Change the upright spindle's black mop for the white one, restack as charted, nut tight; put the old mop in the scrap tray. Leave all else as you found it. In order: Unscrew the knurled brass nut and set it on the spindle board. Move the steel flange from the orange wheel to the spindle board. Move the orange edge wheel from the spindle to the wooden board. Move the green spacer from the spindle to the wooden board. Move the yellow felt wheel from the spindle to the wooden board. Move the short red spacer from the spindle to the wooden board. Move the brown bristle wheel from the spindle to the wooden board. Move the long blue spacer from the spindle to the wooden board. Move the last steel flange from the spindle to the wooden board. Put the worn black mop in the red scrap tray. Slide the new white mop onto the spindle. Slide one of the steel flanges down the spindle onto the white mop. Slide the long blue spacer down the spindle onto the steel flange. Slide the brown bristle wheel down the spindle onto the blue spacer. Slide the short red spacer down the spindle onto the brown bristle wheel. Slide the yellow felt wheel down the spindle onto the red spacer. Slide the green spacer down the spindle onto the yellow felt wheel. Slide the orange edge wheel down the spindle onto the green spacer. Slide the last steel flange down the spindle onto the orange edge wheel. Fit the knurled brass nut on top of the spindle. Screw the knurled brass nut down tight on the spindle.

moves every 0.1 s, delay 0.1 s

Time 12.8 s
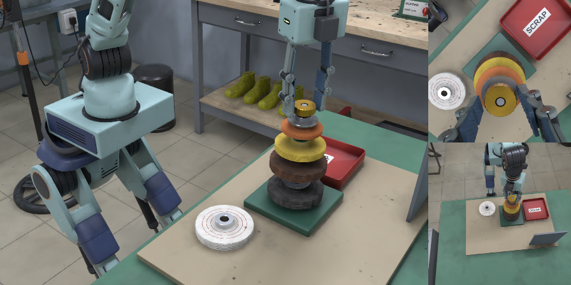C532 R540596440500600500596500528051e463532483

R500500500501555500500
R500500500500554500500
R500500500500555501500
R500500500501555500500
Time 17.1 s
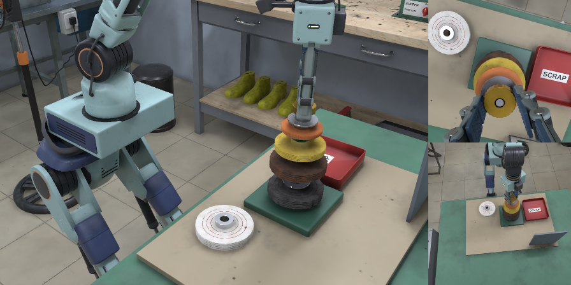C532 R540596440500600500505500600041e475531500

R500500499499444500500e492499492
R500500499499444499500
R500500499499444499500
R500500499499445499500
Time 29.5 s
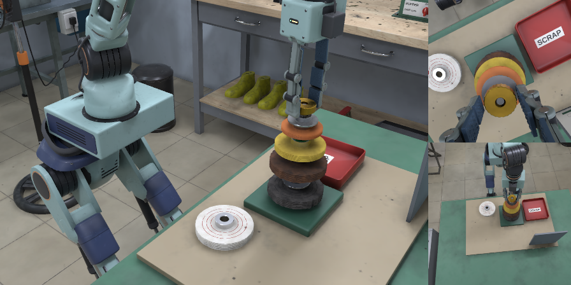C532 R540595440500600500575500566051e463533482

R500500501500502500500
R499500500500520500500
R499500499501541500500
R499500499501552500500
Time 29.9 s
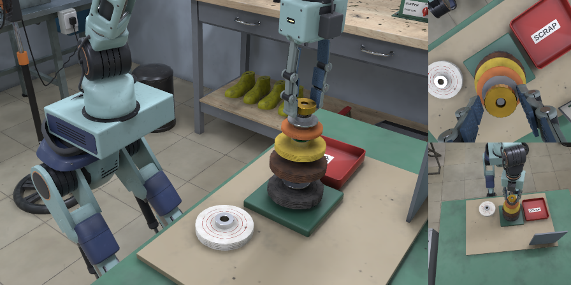C532 R540595440500600500587500549051e463533483

R500500500500555500500
R500500500500555500500
R500500500500555500500
R500500500501556500500
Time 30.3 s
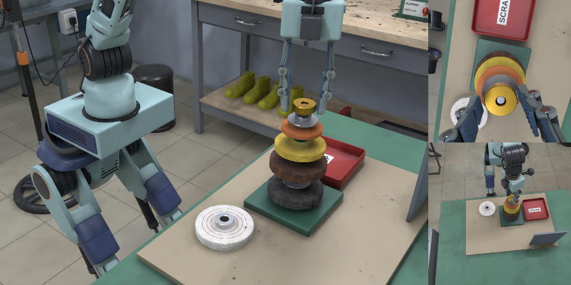C532 R539595439500600500595500469051e465532486

R500500500501555500500
R500500500500555500500
R501500500500554501500
R500500500501554501500
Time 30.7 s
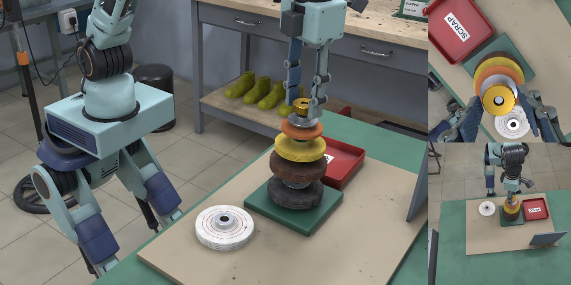C532 R539595439500600500541500409051e466531489

R500500500501555500500
R500500500500555500500
R500500500500556500500
R500500500500555500500
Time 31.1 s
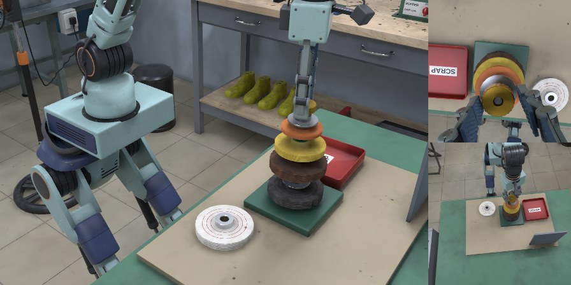C532 R539595439500600500460500408051e469531491

R500500500500555500500
R500500500501555500500
R500500500501554500500
R500500500501555500500
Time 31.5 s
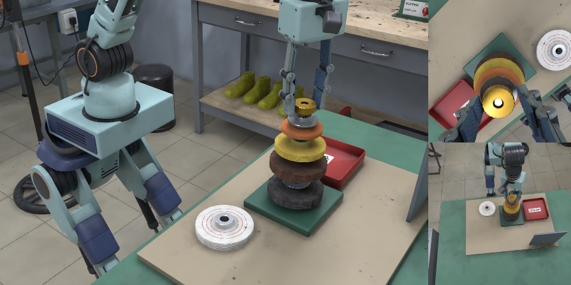C532 R539595439500600500405500468051e471530494

R500500500500555500500
R500500500500555500500
R500500500500555500500
R500500500501555500500
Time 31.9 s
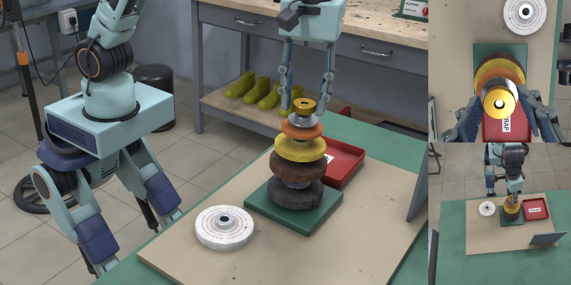C532 R539595439500600500413500549051e472530497

R500500500501554500500
R500500500501555500500
R500500500500555501500
R500501500500555501500
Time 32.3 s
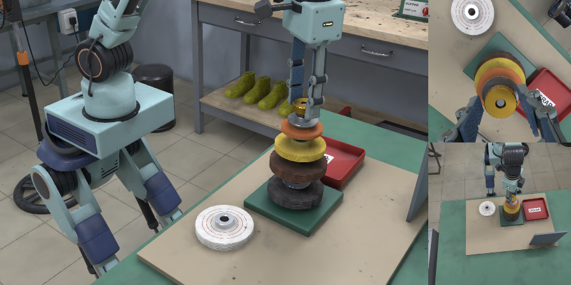C532 R539595439500600500477500597051e474531499

R501501500500553500500
R500500500500537500500
hold
R500500500500502500500
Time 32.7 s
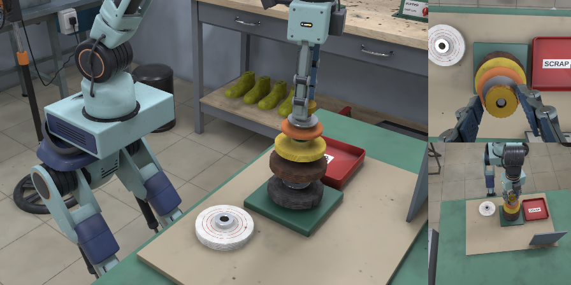C532 R539595440500600500539500592051e477531501

R500500500500500500460
R500500500500500500460
R500500500500500500460
R500500499500500500460
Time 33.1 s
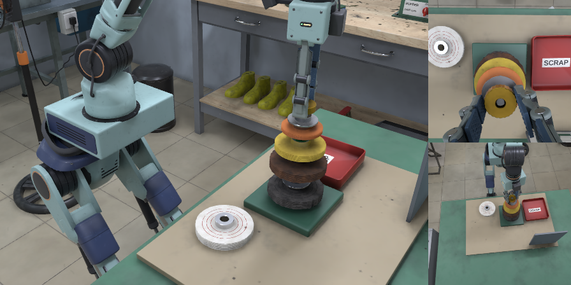C532 R540595440500600500539500592040e477531501

R499499498500500500490
R499499498500500500490
R499499499500500500490
hold
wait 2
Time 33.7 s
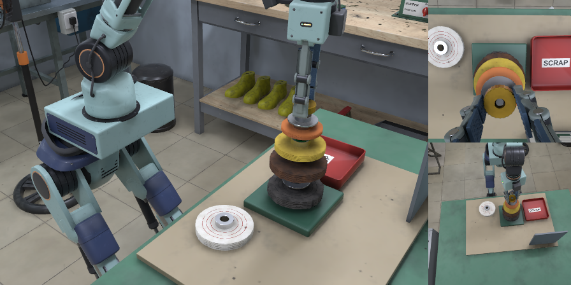C532 R540595440500600500539500592040e477531501

hold
R499499498500477500500
R499499498499454500500
R499499498499445499500
R500499499499444499500
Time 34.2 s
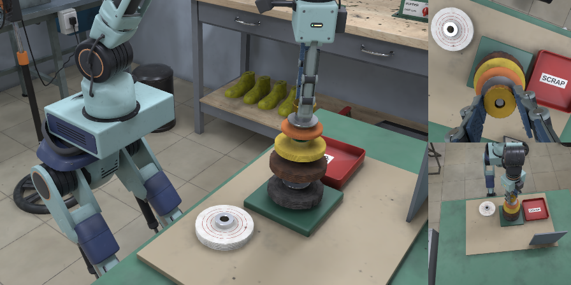C532 R540595440500600500497500600040e476531500

R500499499499444499500
R500499499499444499500
R500499499499445499500
R500499499499445499500
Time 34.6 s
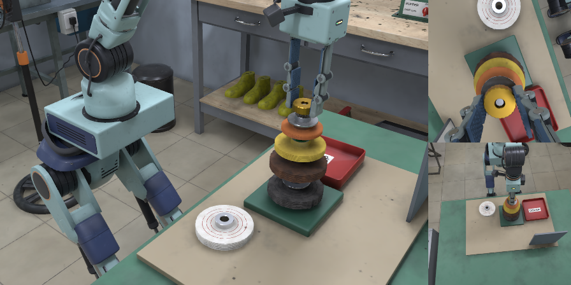C532 R540595440499600501424499565040e474531497

R499499500499444499500
R499499500499445499500
R499499500500445499500
R499499500500445499500
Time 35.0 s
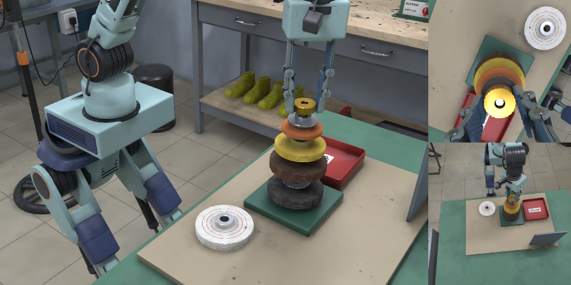C532 R540595440499600500401499487040e472531495

R499499500500445499500
R499499500500445499500
R498499500500445499500
R498499500500445499500
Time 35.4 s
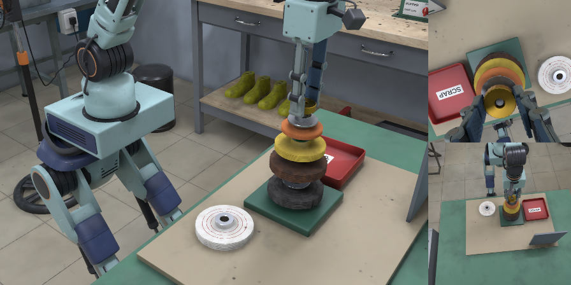C532 R540595440499600499443499418040e470531493

R498499500500444500500
R498499500500445500500
R498499500500445500500
R498499499500445500500
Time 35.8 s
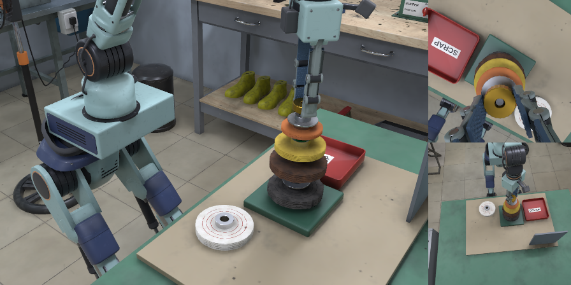C532 R540595440500600500522500403040e468531491

R497499499500445500500
R497499499500445500500e493501491
R498499499500445500500
R498499499499445500500
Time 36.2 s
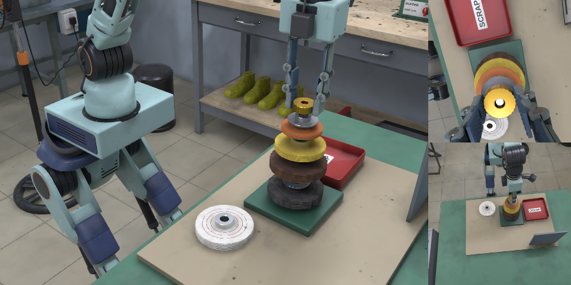C532 R540595440500600500587500451040e466531487

R498499499499446500500
R498499498500445499500
R498499498500445499500
R498499498499449499500
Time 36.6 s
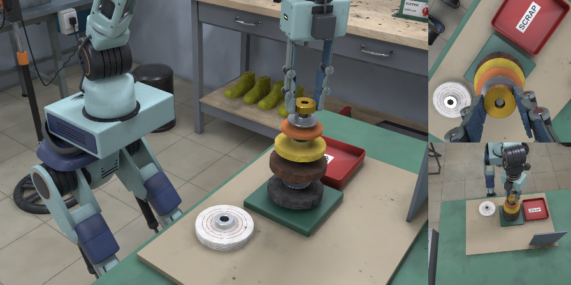C532 R540595440500600500595500531040e464532484

R498499498500468499500
hold
hold
hold
